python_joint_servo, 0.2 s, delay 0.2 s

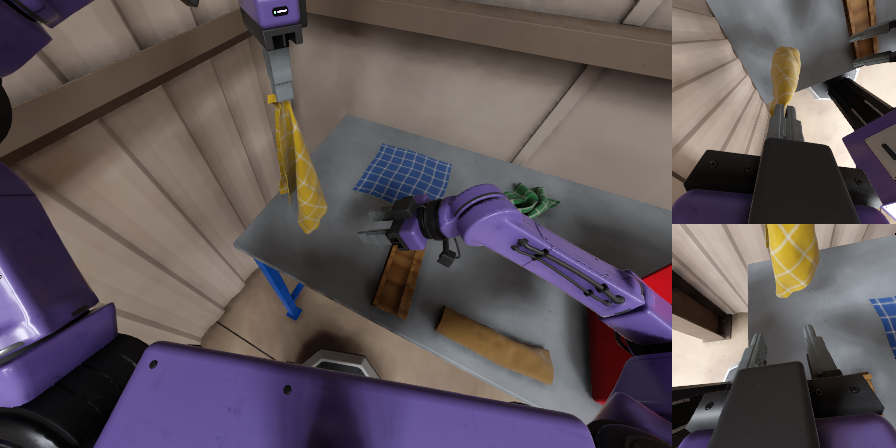R joints 56 55 124 135 -82 -67 18, 406 -19 179, 23 73 -64, 95 -30 0, 50. L joints 142 29 66 77 0 -130 39, 490 153 403, 0 0 -100, -80 -60 0, 2. Torso joints 746. Base. Head 9 56. Camera 121 11 600, 55 8 -83, 15 -99 0
right.servo_j([0.978, 0.961, 2.171, 2.352, -1.423, -1.162, 0.317])
right.gripper.move(0.050)
left.servo_j([2.471, 0.499, 1.152, 1.350, -0.008, -2.277, 0.674])
left.gripper.move(0.002)
torso.move(0.746)
base.move(0.000, 0.000, 0.000)
head.move(0.151, 0.978)

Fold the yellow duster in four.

left.servo_j([2.533, 0.458, 1.046, 1.336, 0.021, -2.209, 0.909])
left.gripper.move(0.003)
head.move(0.151, 0.976)
